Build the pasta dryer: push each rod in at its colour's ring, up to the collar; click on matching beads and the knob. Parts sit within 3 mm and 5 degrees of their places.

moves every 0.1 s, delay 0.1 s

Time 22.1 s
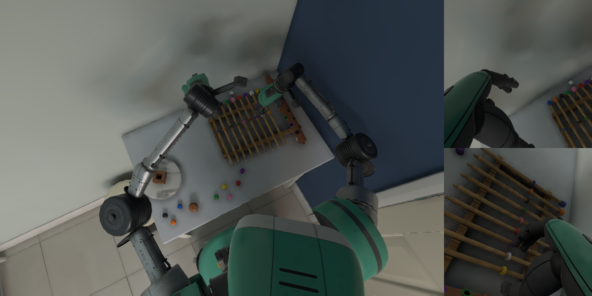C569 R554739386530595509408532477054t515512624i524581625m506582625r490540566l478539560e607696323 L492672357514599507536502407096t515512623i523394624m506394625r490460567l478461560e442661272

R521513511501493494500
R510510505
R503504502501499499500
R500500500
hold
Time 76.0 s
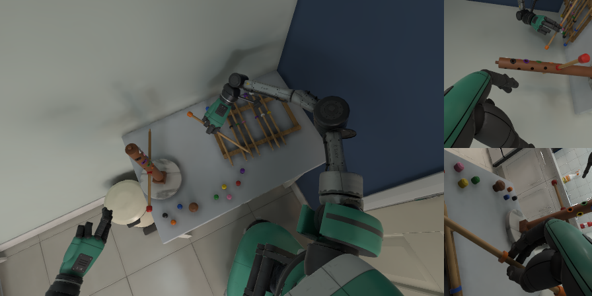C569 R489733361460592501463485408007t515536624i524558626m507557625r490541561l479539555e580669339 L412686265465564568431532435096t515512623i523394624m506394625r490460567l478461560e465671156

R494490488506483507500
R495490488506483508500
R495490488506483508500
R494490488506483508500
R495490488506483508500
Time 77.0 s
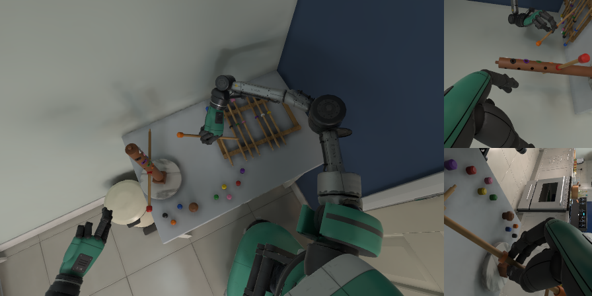C569 R483722347437577489525507403007t515536624i524558626m507557625r490541561l479539555e576668339 L412686265465564568431532435096t515512623i523394624m506394625r490460567l478461560e465671156

R496493489506484509500
R497494489505484509500
R498494488505483509500
R498493489505483509500
R498494489505484509500
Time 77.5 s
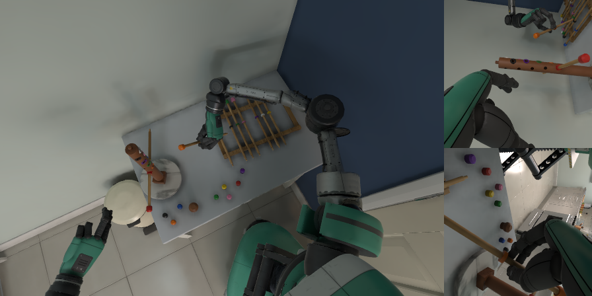C569 R481719341431569478548521415007t515536624i524558626m507557625r490541561l479539555e574667339 L412686265465564568431532435096t515512623i523394624m506394625r490460567l478461560e465671156

R498494489505484509500
R499495489505483509500
R500495489505483509500
R500495489505484509500
R500495490505484509500
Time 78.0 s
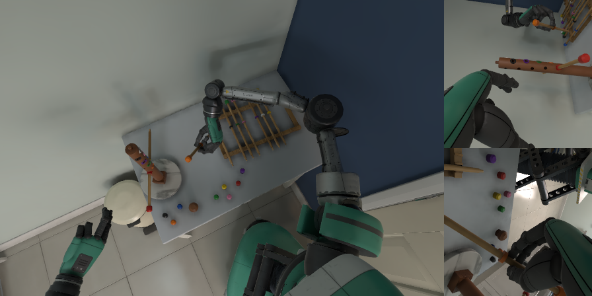C569 R480716334430560462568540439007t515536624i524558626m507557625r490541561l479539555e573666339 L412686265465564568431532435096t515512623i523394624m506394625r490460567l478461560e465671156

R501496490505484509500
R501497489505483509500
R501496490505483510500
R501496490505484509500
R503497491505484509500
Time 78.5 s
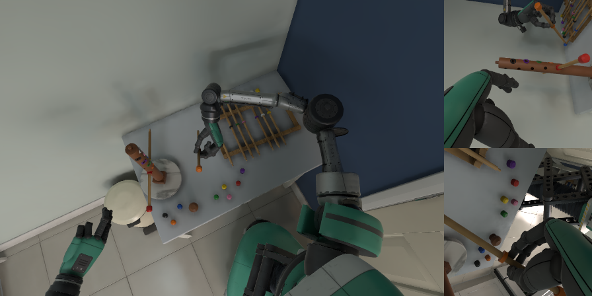C569 R480713328434553446574558466007t515536624i524558626m507557625r490541561l479539555e573666339 L412686265465564568431532435096t515512623i523394624m506394625r490460567l478461560e465671156

R503497490505483509500
R503498491505483509500
R503498491506484509500
R504498492506484509500
R504498492505483509500e504497500
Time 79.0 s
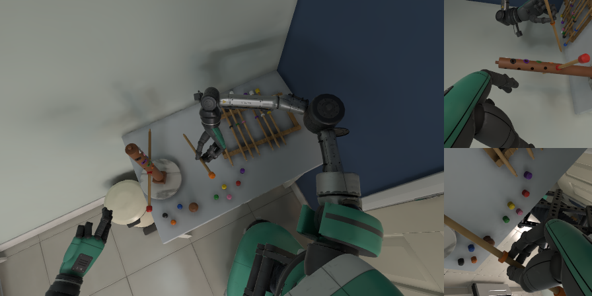C569 R482712323444549433569572494007t515536624i524558626m507557625r490541561l479539555e574666339 L412686265465564568431532435096t515512623i523394624m506394625r490460567l478461560e465671156

R505499492505483509500e503496500
R505499492506484509500
R506500492506484508500
R507500493506484508500
R507500494506484508500
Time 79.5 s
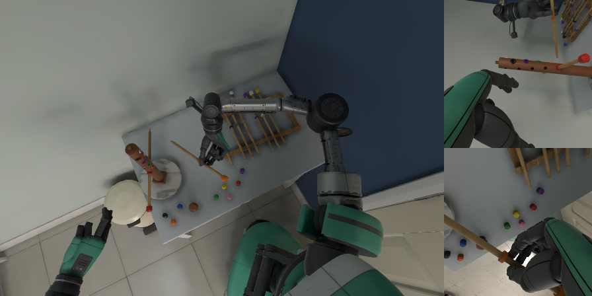C569 R485712318458549423554581522007t515536624i524558626m507557625r490541561l479539555e576665339 L412686265465564568431532435096t515512623i523394624m506394625r490460567l478461560e465671156

R507499494507483508500
R508500494507483508500
R508500495507484508500
R509501496507484508500
R509501496508484508500
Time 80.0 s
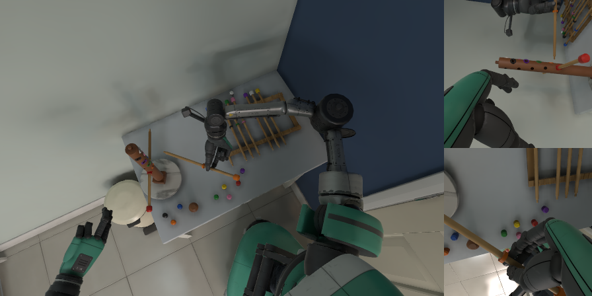C569 R489712315475554420532583546007t515536624i524558626m507557625r490541561l479539555e579666339 L412686265465564568431532435096t515512623i523394624m506394625r490460567l478461560e465671156

R509501496508484508500
R508501497508485507500
R499501499506488505500
R490500500504492503500
R490500500
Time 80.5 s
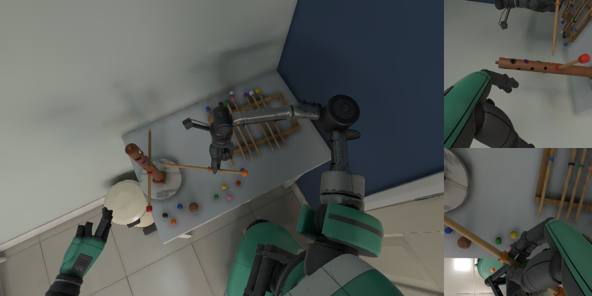C569 R493713313489563423506578562007t515536624i524558626m507557625r490541561l479539555e583667339 L412686265465564568431532435096t515512623i523394624m506394625r490460567l478461560e465671156

hold
hold
hold
R499497500500500501500
R497496500
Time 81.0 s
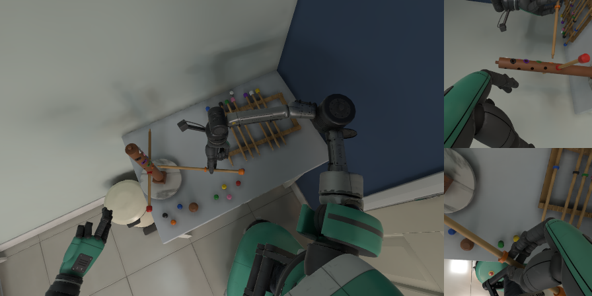C569 R491713314491564424503577564007t515536624i524558626m507557625r490541561l479539555e580666339 L412686265465564568431532435096t515512623i523394624m506394625r490460567l478461560e465671156

R495497500
R494499500
R494500500
R494500501
R492499501
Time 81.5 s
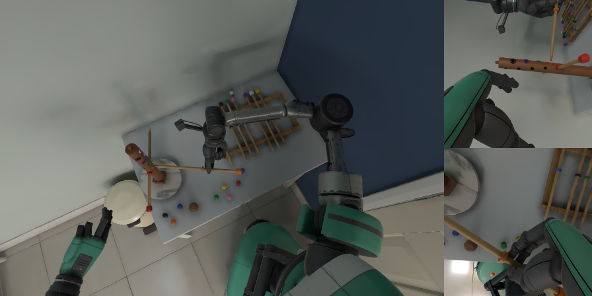C569 R488712314490564424503577564007t515536624i524558626m507557625r490541561l479539555e578666339 L412686265465564568431532435096t515512623i523394624m506394625r490460567l478461560e465671156

R490499500
R489500500
R490500500e490494500
R493500501
hold
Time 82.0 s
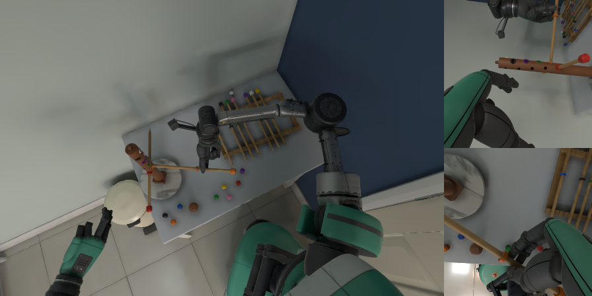C569 R483712314490564424503577564007t515536624i524558626m507557625r490541561l479539555e573664339 L412686265465564568431532434096t515512623i523394624m506394625r490460567l478461560e465671156

hold
hold
R488500501
R475500501
R469500501
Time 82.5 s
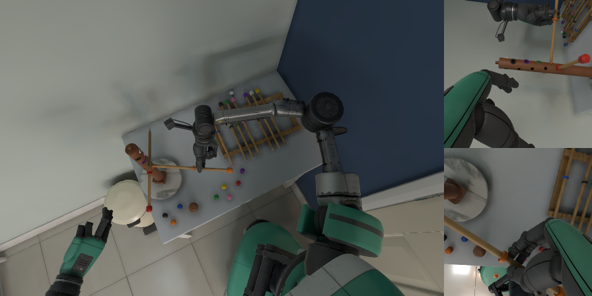C569 R479712315490564424503577564007t515536624i524558626m507557625r490541561l479539555e571663339 L412686265464564568431532435096t515512623i523394624m506394625r490460567l478461560e465671156

R469500502
R469500502
R470500502
R470500502
R469500502
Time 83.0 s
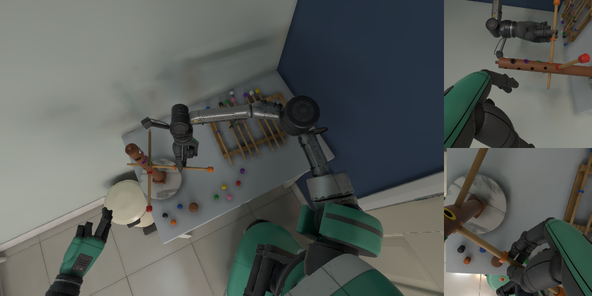C569 R463713316491564423503577564007t515536624i524558626m507557625r490541561l479539555e554661336 L412686265464564568431532434096t515512623i523394624m506394625r490460567l478461560e465671156

R469500501
R471501501e470497485
R475500501
R481499502
R490500501
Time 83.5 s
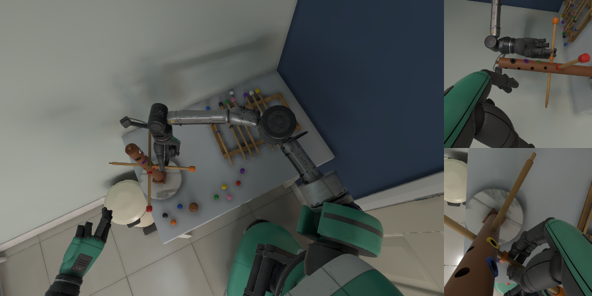C569 R448713317491564424503577564007t515536624i524558626m507557625r490541561l479539555e538661328 L412686265464564568431532434096t515512623i523394624m506394625r490460567l478461560e465671156

R497500500
hold
hold
Rt500502500i500499500m500499500
Rt499500500i500499500m500499500
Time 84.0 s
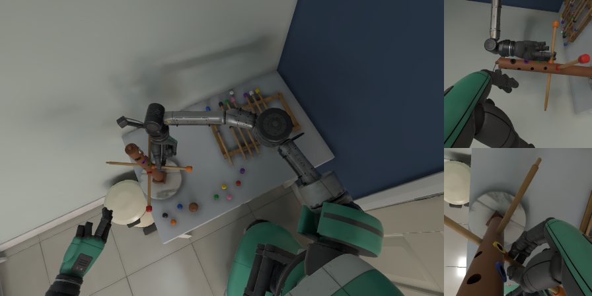C569 R446713317490564424503577564007t515536624i524558626m507557625r490541561l479539555e535661327 L412686265465564568431532435096t515512623i523394624m506394625r490460567l478461560e465671156

Rt500499500i500501500m500501500
R500499500t500498500i500502500m500502500
Rt500498500i500503500m500503500
Rt500497500i500503500m500503500
Rt500498500i500503500m500503500r500500502l500500502
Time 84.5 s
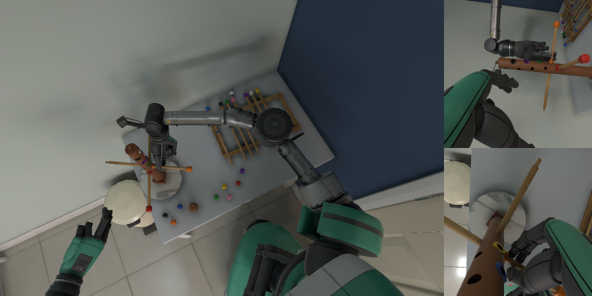C569 R446713317490564424503577564012t515533624i524560626m507560626r490541561l479539555e535661327 L412686265465564568431532435096t515512623i523394624m506394625r490460567l478461560e465671156

Rr500499503l500500503
Rr500499503
Rr500500502
Rr500500502l500500501
Rl500500501
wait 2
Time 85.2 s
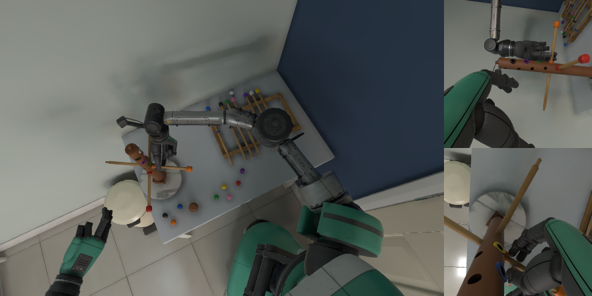C569 R446713317490564424503577564016t515531624i524562626m507562626r490540566l478539559e535661327 L412686265465564568431532435096t515512623i523394624m506394625r490460567l478461560e465671156

R502496505i500499500
R504492510
R504489512
R504490511
R503494506
hold
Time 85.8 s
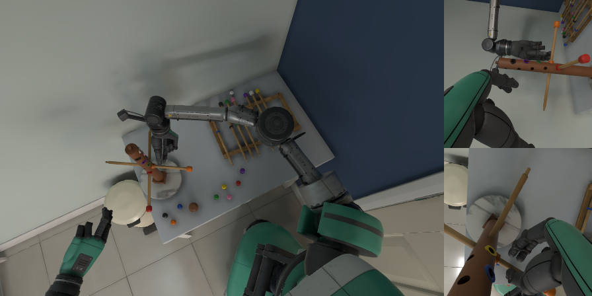C569 R447709321490564424503577564015t515531624i524561626m507562626r490540566l478539559e536660327 L412686265465564568431532435096t515512623i523394624m506394625r490460567l478461560e465671156

hold
hold
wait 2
Re499512502
Re499517502
Re499519502
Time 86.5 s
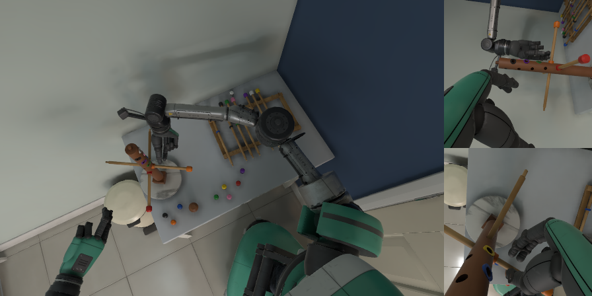C569 R448709322490564424503577564015t515531624i524561626m507562626r490540566l478539559e536661328 L412686265465564568431532435096t515512623i523394624m506394625r490460567l478461560e465671156

Re498518501
Re497519500
Re497518498
Re496518497
Re495519496
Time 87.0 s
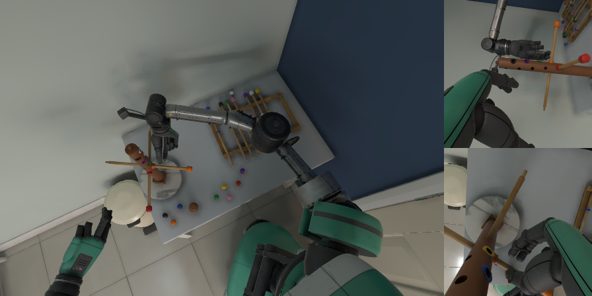C569 R448709322490564424503577564015t515531624i524561626m507562626r490540566l478539559e536671328 L412686265464564568431532435096t515512623i523394624m506394625r490460567l478461560e465671156

Re495518496
Re494518494
Re493518493
Re493517492
Re494516492
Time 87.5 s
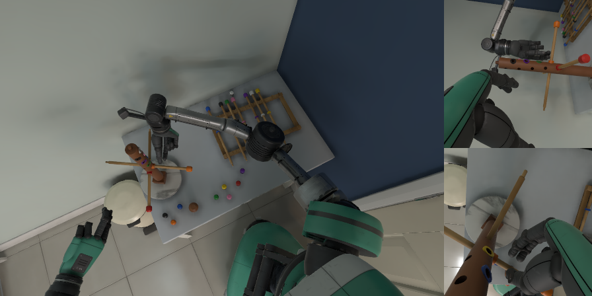C569 R448709322490564424503577564015t515531624i524561626m507562626r490540566l478539559e533681325 L412686265465564568431532435096t515512623i523394624m506394625r490460567l478461560e465671156

hold
hold
hold
R502500502496510498500
R504502504492520496500e510499508
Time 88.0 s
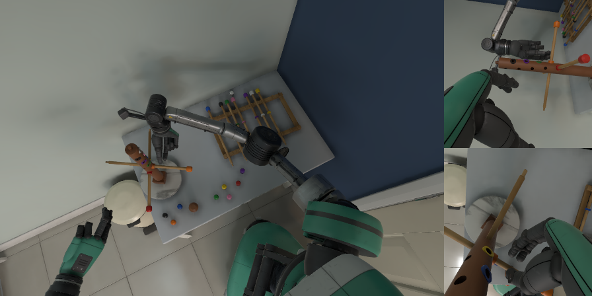C569 R448709322489564424504577564015t515531624i524561626m507562626r490540566l478539559e531685323 L412686265465564568431532435096t515512623i523394624m506394625r490460567l478461560e465671156

R505503506491524495500e515497512
R506502508491524495500e516496512
R507503508491524495500e515501510
R508503509491524494500
R509505510491524493500
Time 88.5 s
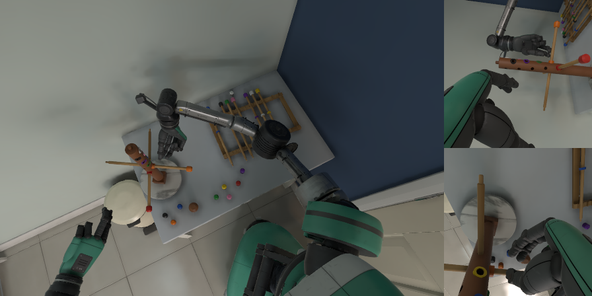C569 R449710326461553425534584541015t515531624i524561626m507562626r490540566l478539559e538684328 L412686265465564568431532435096t515512623i523394624m506394625r490460567l478461560e465671156

R510505511491524493500
R511506512491524493500
R512506513491524493500
R514507513491524493500
R515507514491524492500
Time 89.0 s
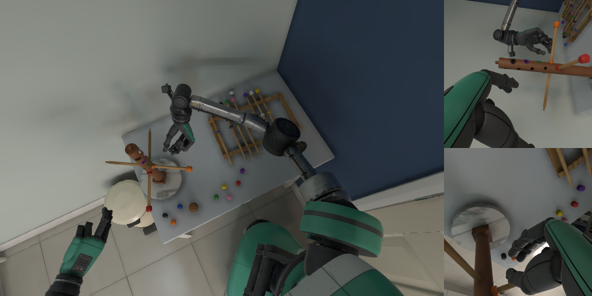C569 R454713332436547439556583506015t515531624i524561626m507562626r490540566l478539559e547688331 L412686265465564568431532435096t515512623i523394624m506394625r490460567l478461560e465671156

R516507515491523492500
R516507516492523492500
R518508516492523491500
R519508517492524491500
R521509517491524491500
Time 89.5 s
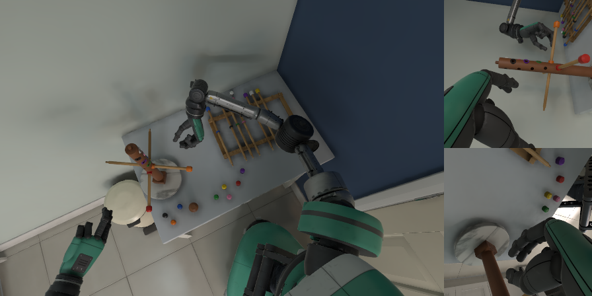C569 R462717341422550463562571467015t515531624i524561626m507562626r490540566l478539559e558690335 L412686265465564568431532435096t515512623i523394624m506394625r490460567l478461560e465671156

R522509517491523491500
R523509518492523491500
R523508518492523491500
R524508518491523491500
R526509518491523491500
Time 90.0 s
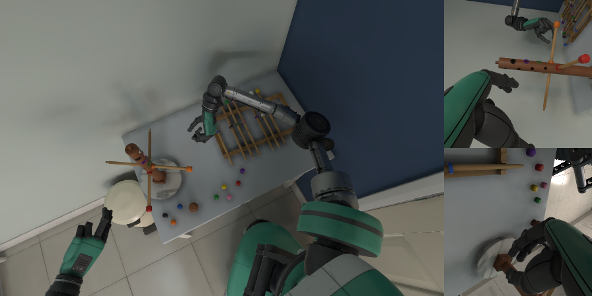C569 R474722352420559489550554432015t515531624i524561626m507562626r490540566l478539559e571689337 L412686265465564568431532435096t515512623i523394624m506394625r490460567l478461560e465671156

R527509519491523491500
R528508519491523491500
R528508519491523491500
R529508519492523491500
R530508518492523491500
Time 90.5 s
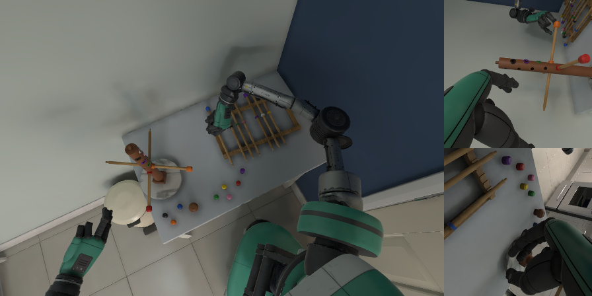C569 R489728363431571510522534408015t515531624i524561626m507562626r490540566l478539559e584683338 L412686265465564568431532435096t515512623i523394624m506394625r490460567l478461560e465671156

R531508518491523491500
R531508519491523491500
R532507519491523491500
R532507518491523492500
R532507518490523492500
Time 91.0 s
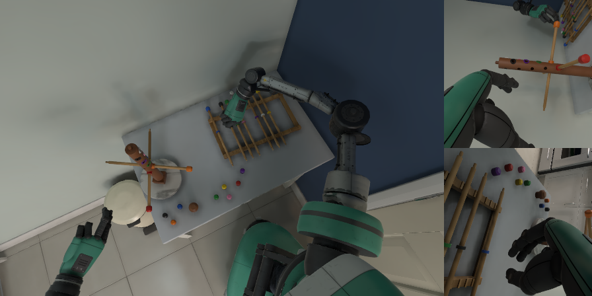C569 R506732373450584522485517403015t515531624i524561626m507562626r490540566l478539559e593672337 L412686265465564568431532435096t515512623i523394624m506394625r490460567l478461560e465671156

R532507519490523492500
R533506519490523492500
R533506518491523492500
R533506518491523492500
R533507518490523492500
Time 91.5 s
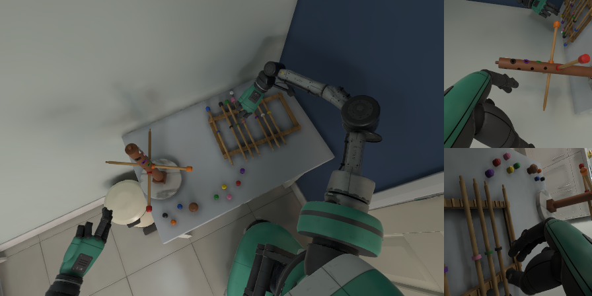C569 R523736382471593523450505413015t515531624i524561626m507562626r490540566l478539559e597663336 L412686265465564568431532435096t515512623i523394624m506394625r490460567l478461560e465671156

R532507518490523493500
R531507518490523493500
R531507519490523493500
R531508518489523493500
R529509517489522494500
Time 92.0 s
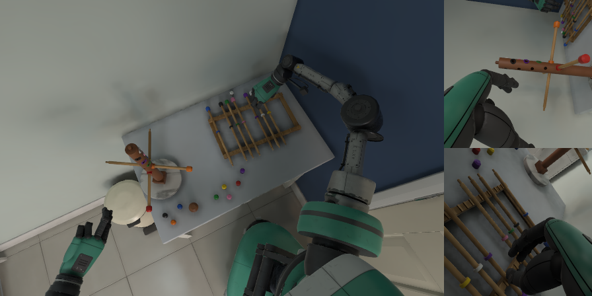C569 R542741393492599511416499445015t515531624i524561626m507562626r490540566l478539559e598662335 L412686265465564568431532435096t515512623i523394624m506394625r490460567l478461560e465671156

R521515512492516495500
R512518507496509497500
R505513503
R501505501
R500500500
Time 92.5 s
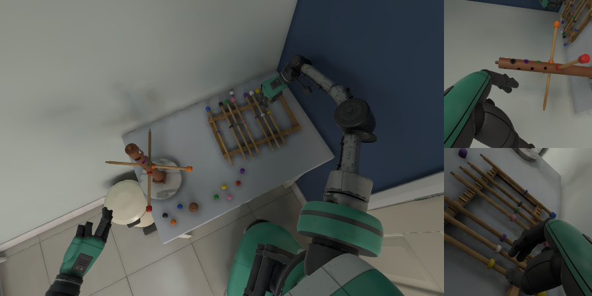C569 R550748397499600501407499463015t515531624i524561626m507562626r490540566l478539559e596668337 L412686265465564568431532435096t515512623i523394624m506394625r490460567l478461560e465671156

hold
R500501500
R500513500
R501525499
R501529499500500499500
R500525500
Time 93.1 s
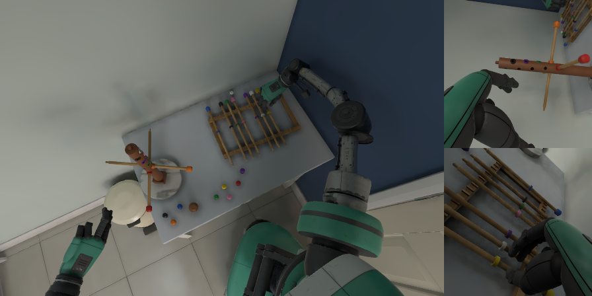C569 R551755397499600501407500463015t515531624i524561626m507562626r490540566l478539559e595672337 L412686265465564568431532435096t515512623i523394624m506394625r490460567l478461560e465671156

R499515500
hold
Rm499501501
hold
Rm499502501
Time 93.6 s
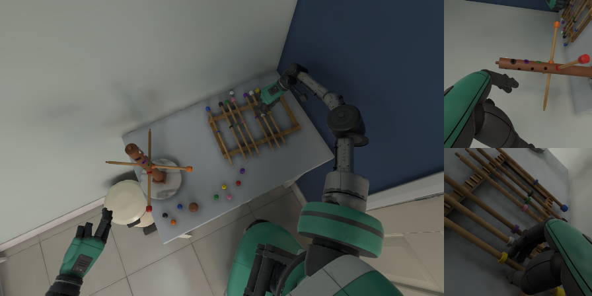C569 R550759397499600501407500463014t515531624i524561626m506560625r490540566l478539559e594678337 L412686264464564568431532435096t515512623i523394624m506394625r490460567l478461560e465671156

R501505500
R501506500
R500507500m500503501
hold
Rm500504501
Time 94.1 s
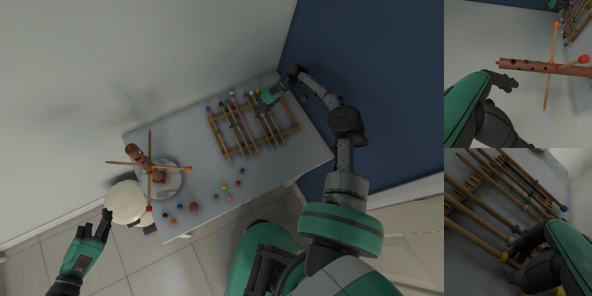C569 R550759397499600502407499463014t515531624i524561626m506560625r490540566l478539559e594678337 L412686264464564568431532435096t515512623i523394624m506394625r490460567l478461560e465671156

hold
R501506500m500505502
hold
Rm500505503
R500508500
R500509500m500505503
R500510500
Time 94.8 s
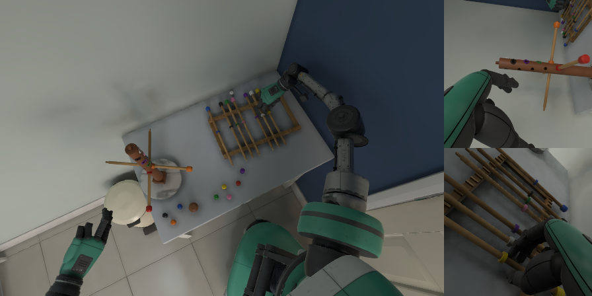C569 R550759397498600502407499463015t515531624i524561626m506561625r490540566l478539559e594678337 L412686264465564568431532435096t515512623i523394624m506394625r490460567l478461560e465671156

hold
hold
Rt500506500i500494500m500497501
Rm500496501
Rm500497500
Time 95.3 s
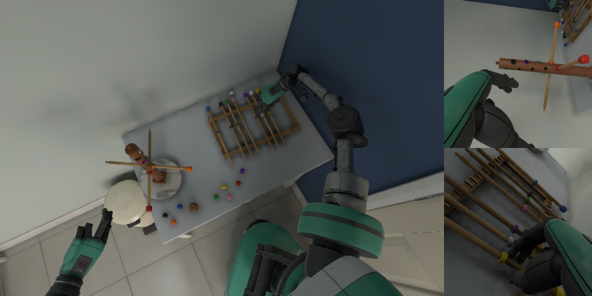C569 R550759397498600502407498463012t515533625i524560626m506559625r490540566l478539559e594679337 L412686264464564568431532435096t515512623i523394624m506394625r490460567l478461560e465671156

R501509499t501504499i499498499m500502500r500500499
Rt501505498r500500497l501501498
Rm500504501
Rr500500497l501500497
Rr500501498l500500498
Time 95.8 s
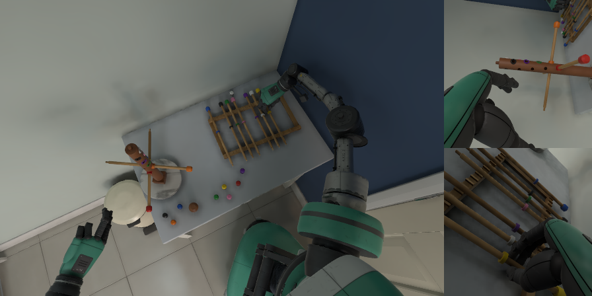C569 R551760397498600502407499463006t515535624i523557626m506555623r490541563l479540558e594679337 L412686264464564568431532435096t515512623i523394624m506394625r490460567l478461560e465671156

hold
Rm500502501r500501499l501499500
Rr500500499l501499500
hold
hold
Rl501500499
Rm500501501
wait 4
R500503499
R500497499
R500483499
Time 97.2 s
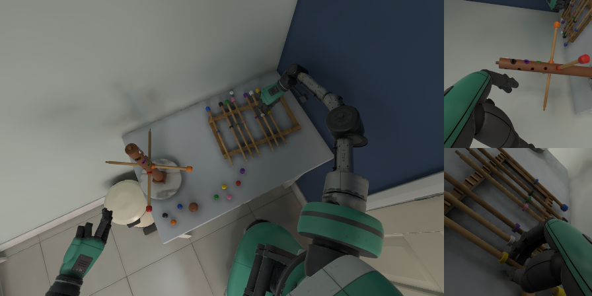C569 R550760397498600502407499463006t515534624i523556626m506555624r490541561l480539555e594679337 L412686264464564568431532435096t515512623i523394624m506394625r490460567l478461560e465671156

R500472499
R501476499m500498499
hold
Rm500499499
Rm500499500
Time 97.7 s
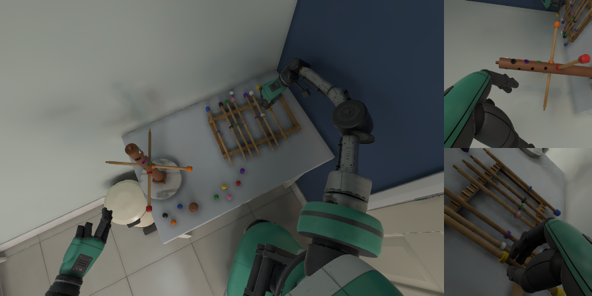C569 R551751397500600502407500463007t515535624i523557626m506557624r490541561l480539555e596671337 L412686264464564568431532435096t515512623i523394624m506394625r490460567l478461560e465671156

hold
hold
R482489495503502505500 L515514492508496495500
R465479490506504510500 L530528485516492489500
R458474486506505512500 L539533482519489486500
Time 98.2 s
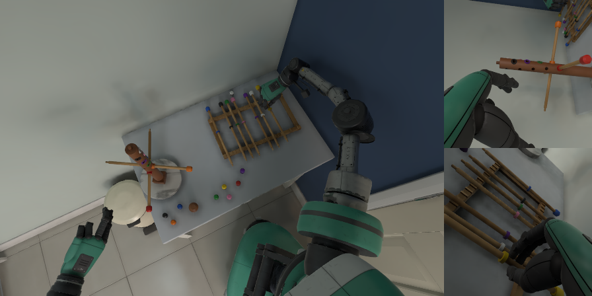C569 R548751396497600503407498464007t515535624i523557626m506557625r490541561l480539555e596668337 L414688264465562570434536434096t515512623i523394624m506394625r490460566l478461560e466674152

R458475485505505512500 L541529486519489487500
R457477486503505512500 L543526494518488487500
R457479487501506512500 L544523501518487486500
R457479486500506512500 L545518505516485486500
R457479485499506512500 L544514505514484486500
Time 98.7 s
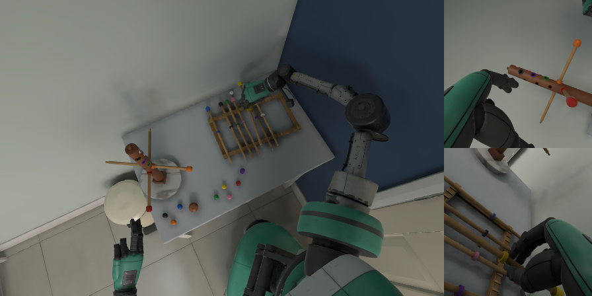C569 R525738389477597511406481473007t515535624i523557626m506557625r490541561l480539555e600657334 L435702259462546580461571441096t515512623i523394624m506394625r490460566l478461560e478698131

R457480484497506512500 L543507504512484485500
R457481484496506512500 L540502503510483484500
R456482484496507513500 L536496499507483484500
R456482485495507513500 L529494495504486485500
R456482485495507512500 L517496496502492490500
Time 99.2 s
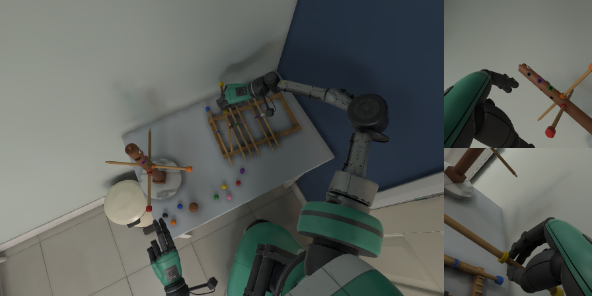C569 R501727381458590510410460485007t515535624i523557626m506557625r490541561l480539555e600658334 L456705260450543575501587451096t515512623i523394624m506394625r490460566l478461560e498724131

R455482485495508512500 L506499499
R454482486495509512500
R454482488496509512500 L500500500500500500500
R455482489497509513500 L500500500
R454481490498509514500
